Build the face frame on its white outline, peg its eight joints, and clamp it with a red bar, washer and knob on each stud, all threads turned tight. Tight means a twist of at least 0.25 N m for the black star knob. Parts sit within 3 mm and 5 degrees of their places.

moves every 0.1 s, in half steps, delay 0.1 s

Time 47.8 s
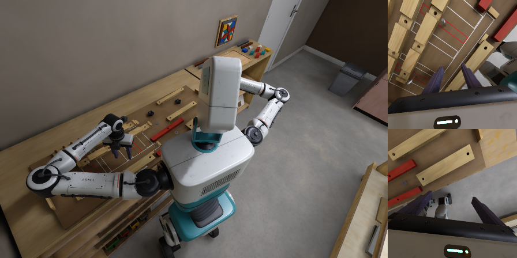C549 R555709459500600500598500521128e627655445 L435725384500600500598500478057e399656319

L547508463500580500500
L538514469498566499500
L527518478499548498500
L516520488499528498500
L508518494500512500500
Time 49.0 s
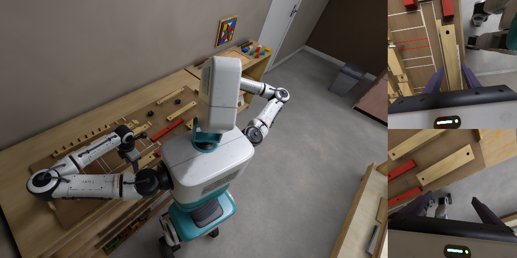C549 R555709459500600500598500521128e627655445 L445730377500600500571500429057e398659318

L499530498
L500534500e500504506
L500530500
L500522500
L500512500
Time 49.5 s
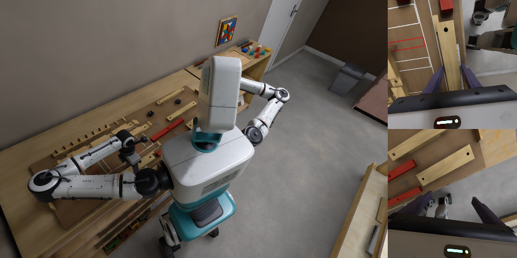C549 R555709460500600500598500521128e627655445 L445738376500600500570500428057e398661318

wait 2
L500500500500500500460
L500500500500500500460
L500502500500500500460
hold
L500500500500500500460
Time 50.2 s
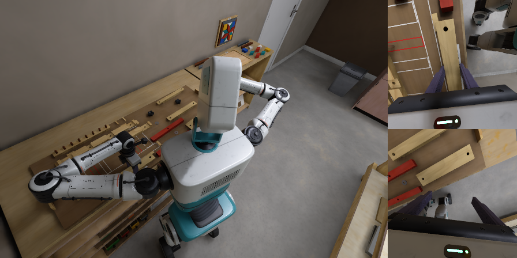C549 R555709459500600500598500521128e627655445 L445740376500600500570500428045e398661318

L500500500500500500490
L500500500500500500490
L500500500500500500490
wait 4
L500492500
L498482501
L496470507
L491464518
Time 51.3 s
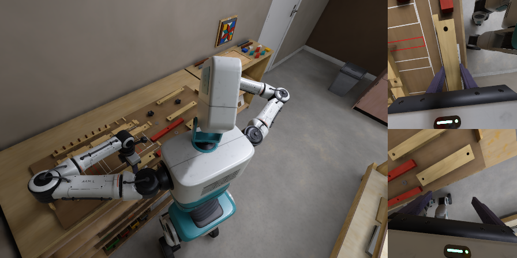C549 R555709459500600500598500521128e627655445 L444736377500600500570500428045e398660318

L479466538
L467474559
L456486575
L454500585e502486554
L458516576
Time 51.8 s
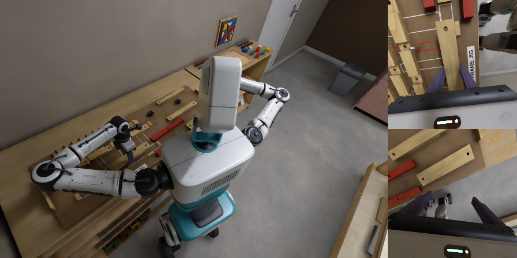C549 R555709459500600500598500521128e627655445 L435731394501600499570499428045e398657328

L468528557
L481536532
L489536516
L496526505
L500514500
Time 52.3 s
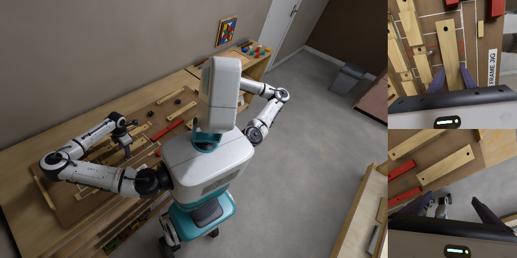C549 R555709459500600500598500521128e627655445 L430739402500600500570500428045e399660335

L500506500
hold
hold
hold
hold
L500502500500500500510
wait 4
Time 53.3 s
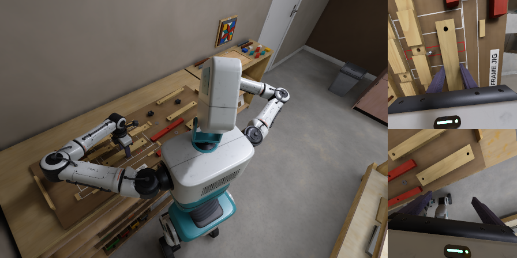C549 R555709459500600500598500521128e627655445 L430740402500600500570500428055e399660335

hold
L501494498
L501484498
L499470502
L496454505
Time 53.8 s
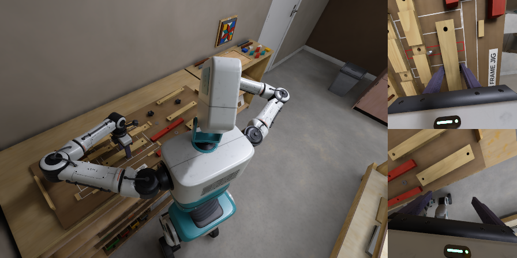C549 R555709459500600500598500521128e627655445 L430738402500600500570500428055e399659335

L488448513500500500495
L479452525
L464466542
L452486555e508486538
L449504556
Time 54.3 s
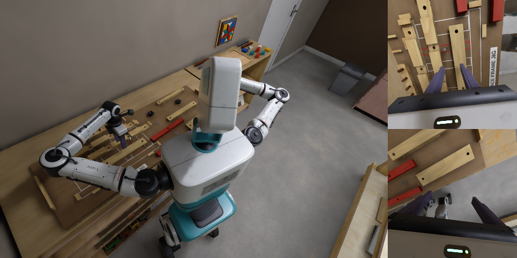C549 R555709459500600500598500521128e627655445 L423726410500600500570500428050e399656337

L458514547
L473520530
L486520515
L495514505
hold
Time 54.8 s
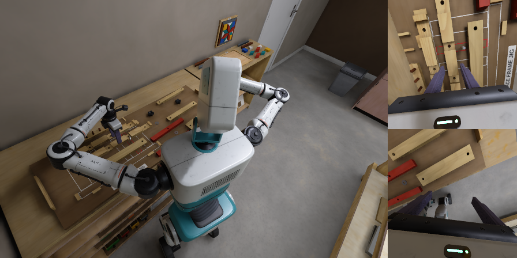C549 R555709459500600500598500521128e627655445 L415730419500600500570500428050e401657345

hold
hold
hold
hold
L502510501
L502522501
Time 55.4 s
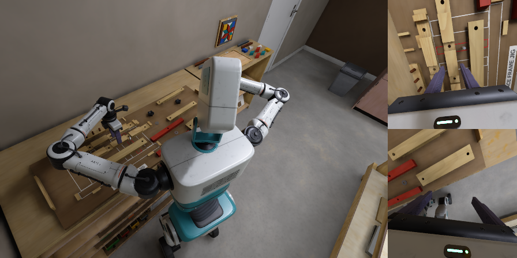C549 R555709459500600500598500521128e627655445 L415731419500600500570500429050e401657345

L500530500
L499534502
L500530500
L500522500500500500460
L500512500500500500460
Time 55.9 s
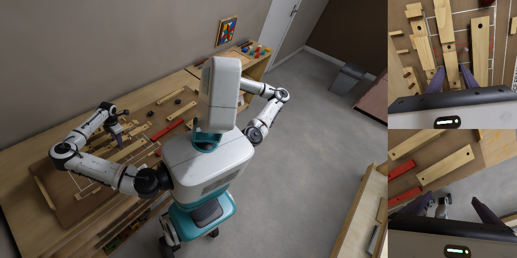C549 R555709459500600500598500521128e627655445 L415738419500600500570500428050e401660346

L500506500500500500460
hold
L500500500500500500463
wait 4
L500490500
L500476500
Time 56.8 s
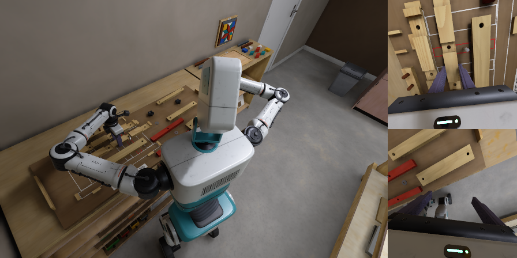C549 R555709459500600500598500521128e627655445 L415740419500600500570500428038e401660346

L500452500
L500434500500498500500e502470494
L502428499500492500500e503466497
L504432493498484499500e504468495
L506448487498472499500
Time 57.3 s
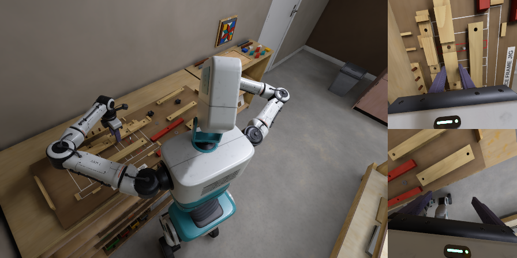C549 R555709459500600500598500521128e627655445 L416724418500600500573500432038e401653344

L507466481500458500500
L508484477500446500500
L509496474500438500500
L511500474500436500500
L511498474500436500500
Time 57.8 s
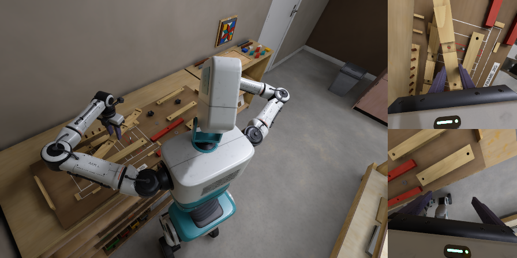C549 R555709459500600500598500521128e627655445 L418718412500600500596500474038e400652339

L512498472500436500500e498494479
L510498472500436500500e498492477
L510500472499436498500e499496481
L511500474499436498500
L512500472500436500500
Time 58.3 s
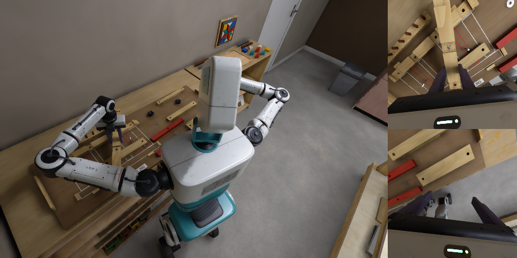C549 R555709459500600500598500521128e627655445 L421718405500600500594500535038e400651332

L510500472500436500500
L512498472500436500500
L511498474498436499500
L511500474500436500500e500496477
L512500472501436498500e501494473
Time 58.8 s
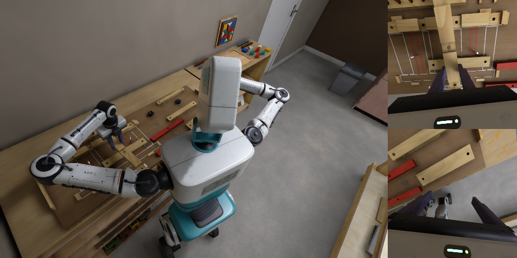C549 R555709459500600500598500521128e627655445 L424718397499600500556500583038e399651326

L512498472501436498500
L510498472498436499500
L509498474498436499500
L511500474500436500500
L512500472500436500500
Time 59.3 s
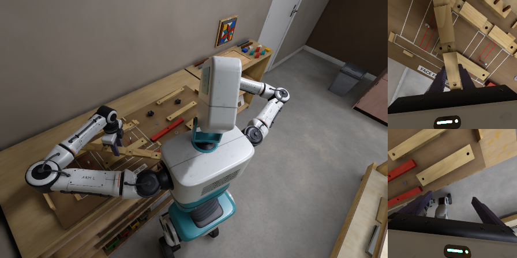C549 R555709460500600500598500521128e627655445 L427718390500600500496500600038e399652319

L512500472500436500500
L511502474500438500500
L509506475500442500500e503500480
L508518479500452500500
L506534485501464498500
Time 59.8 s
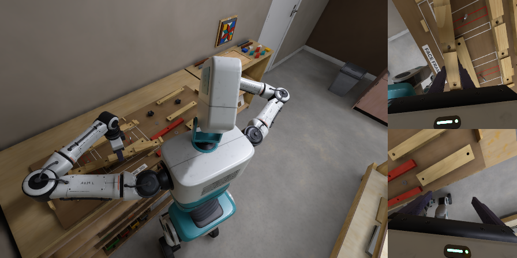C549 R555709459500600500598500521128e627655445 L430719382500600500442500581038e400654313

L505548491499478498500
L502552494498490499500
L501540498
L500524500
L500510500
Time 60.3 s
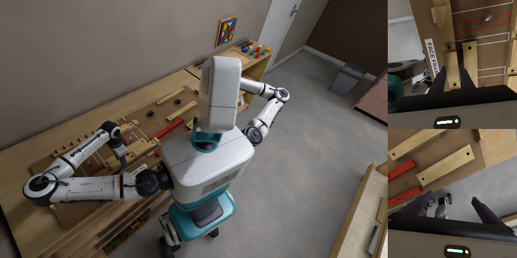C549 R555709459500600500598500521128e627655445 L431731381500600499430501572038e399657313

hold
L502500501
L502500501500498500500
hold
hold
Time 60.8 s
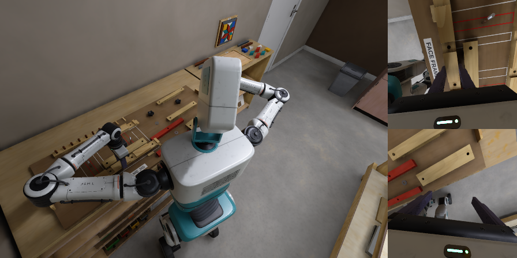C549 R555709459500600500598500521128e627655445 L431732381500600499430501571038e399657313

L500508500
L500518500
L498522499
L498520499502498501500
L500514500
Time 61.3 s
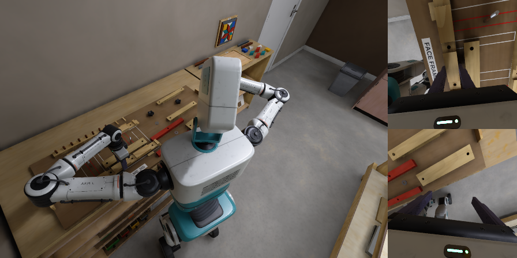C549 R555709459500600500598500521128e627655445 L431737381500600500429500571038e399659313

L499508498
L497504497
L495502495
L497502497498500501500
L499506498
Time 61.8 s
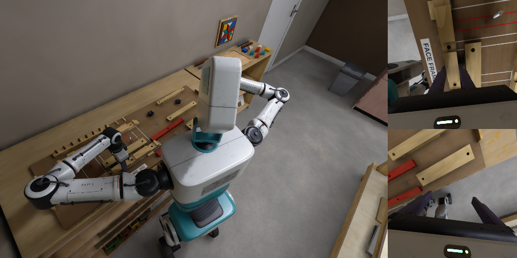C549 R555709459500600500598500521128e627655445 L430738380500600500429500571038e399659312

L499508496
L501506496499500502500
L501504496
L501504498
hold
